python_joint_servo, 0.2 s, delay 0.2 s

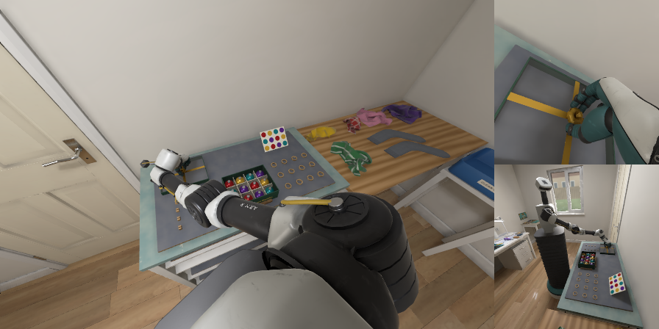R joints 49 -10 26 -38 -51 56, 672 -166 51, 0 0 -100, 85 -53 0, 25, tips 14 29 126, 22 70 127, 3 69 127, -10 40 66, -22 39 60. Torso joints 447. Base. Head -42 49. Camera 50 -54 717, 49 -44 -75, -67 -74 0
arm.servo_j([0.856, -0.181, 0.456, -0.671, -0.887, 0.986])
arm.gripper.move(0.025)
arm.move_thumb(0.014, 0.029, 0.126)
arm.move_index(0.022, 0.070, 0.127)
arm.move_middle(0.003, 0.069, 0.127)
arm.move_ring(-0.010, 0.040, 0.066)
arm.move_little(-0.022, 0.039, 0.060)
torso.move(0.447)
base.move(0.000, 0.000, 0.000)
head.move(-0.732, 0.851)

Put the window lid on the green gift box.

arm.servo_j([0.759, -0.196, 0.843, -0.586, -1.124, 0.785])
arm.gripper.move(0.010)
arm.move_thumb(0.013, 0.039, 0.123)
arm.move_index(0.022, 0.068, 0.126)
arm.move_middle(0.004, 0.065, 0.126)
arm.move_ring(-0.010, 0.040, 0.065)
arm.move_little(-0.021, 0.039, 0.060)
